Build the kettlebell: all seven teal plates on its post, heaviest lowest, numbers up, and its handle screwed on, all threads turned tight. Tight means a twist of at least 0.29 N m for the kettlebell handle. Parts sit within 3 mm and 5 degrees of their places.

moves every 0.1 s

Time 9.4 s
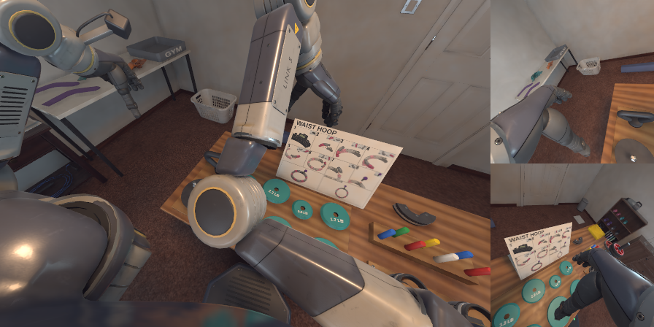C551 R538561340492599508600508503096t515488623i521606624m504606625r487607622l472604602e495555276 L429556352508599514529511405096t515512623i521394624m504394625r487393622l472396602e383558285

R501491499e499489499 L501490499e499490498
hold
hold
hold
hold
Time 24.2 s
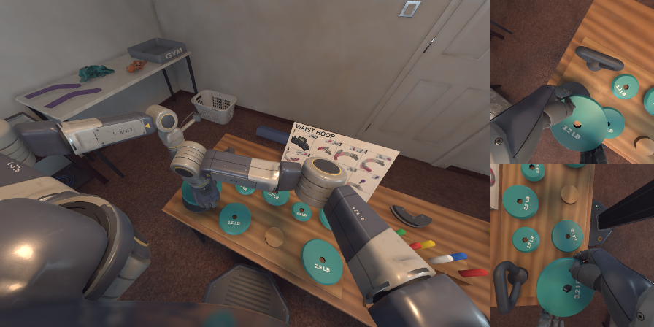C552 R464628330467572561540569440019t523578601i522611622m504612624r486612620l472604602e543578301 L454627344551571451546430446019t523423601i522389622m504389624r487388620l472396602e390548298

R470503518502497502500 L474506509
R480502513 L484504504499498499500
R489499508 L494501500r500510503
R495497505 L500499497
L503498495
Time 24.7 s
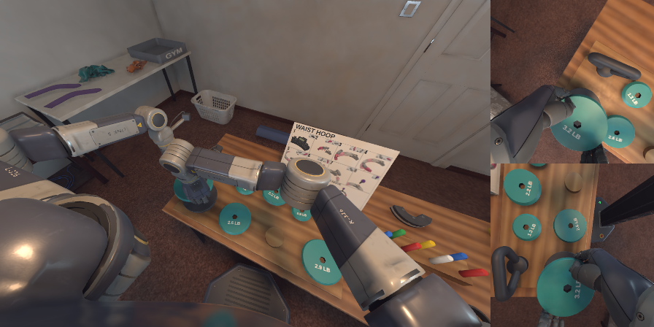C552 R457631334466572561542570442019t523578601i522611622m504612624r486612620l472604602e533577299 L446630347552571452547429447019t523423601i522389622m504389624r487388620l472396602e389551295

R498495502501500502500 L504498495
R498495502r500490503 Lm499503501
hold
hold
R499496502 L505498494
R500498502 L506499494
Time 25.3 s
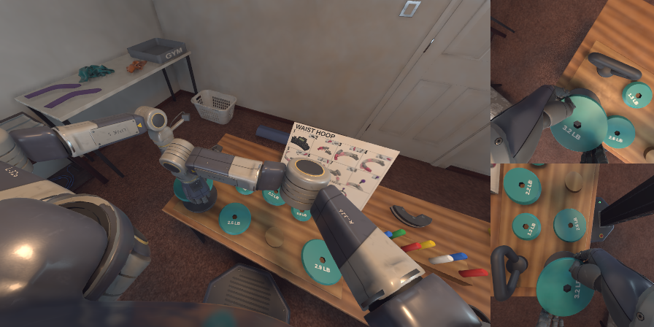C552 R456631334465572560542570441019t523578601i522611622m504612624r486612620l472604602e533577299 L446630347552571452547430447019t523423601i522389622m503389624r487388620l472396602e389551295

R500500502 L506502494
R500502502 L506505495r501510503
R500505502 L506507495
R500507503 L505509495
R499508503 L505510494
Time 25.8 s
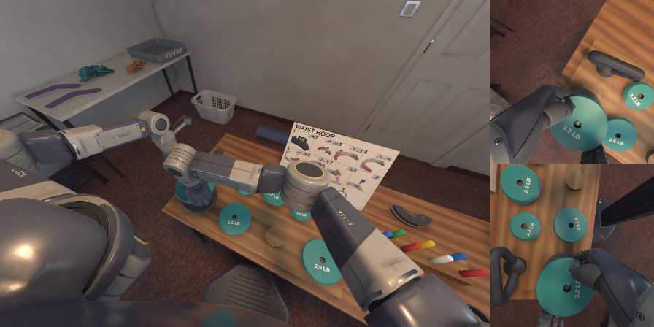C552 R457635334465572560542570441019t523578601i522611622m504612624r486612620l472604602e534579298 L446634347552571452547429447019t523423601i522389622m503389624r487388620l472396602e389553296

R499509502 L505511494r500511503
R499511501r500490503 L504513495
R499514501 L504516495m500502500
R499517501m500497500 L504520496r500509503
R500519500r501492503 L503522496
